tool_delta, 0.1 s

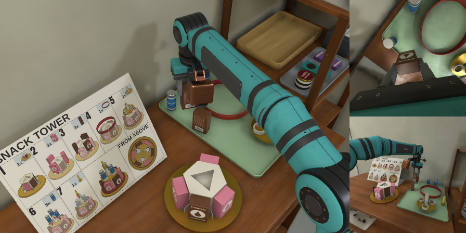R 41 780 806, 0 100 -1, 97 0 24, 53. Camera 918, -1 75 66, 100 1 0

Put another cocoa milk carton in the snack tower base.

R479502449500500513494
